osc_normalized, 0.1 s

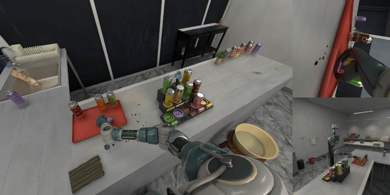R 645 -4 23, 64 -51 -57, 62 78 0, 44, tips 15 15 124, 24 75 125, 7 73 126, -10 40 60, -21 40 54. Base. Head -28 46. Camera 125 -40 716, 61 -32 -72, -47 -88 0

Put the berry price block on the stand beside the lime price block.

[0.002, -0.003, 0.007, 0.062, 0.070, -0.028, 0.40, 0.000, 0.000, 0.000, 0.000, 0.000, 0.000, 0.000, 0.000, 0.000, 0.000, 0.000, 0.000, -0.002, 0.006, -0.008, 0.000, 0.000, 0.000, 0.000, 0.000]
